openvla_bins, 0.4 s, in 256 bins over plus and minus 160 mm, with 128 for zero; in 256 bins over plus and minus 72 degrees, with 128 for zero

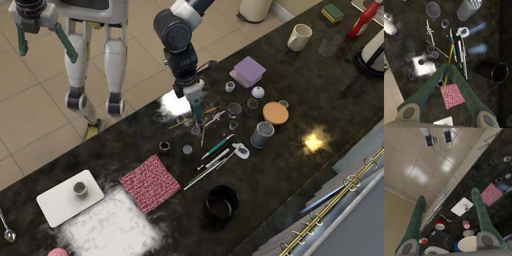R -400 -209 927, -11 51 85, 99 13 5, 124. L 17 -45 1075, 19 58 79, 36 71 -61, 3. Camera 1065, 12 -51 -85

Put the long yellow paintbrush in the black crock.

128 128 128 128 128 128 255 148 159 87 124 154 140 1
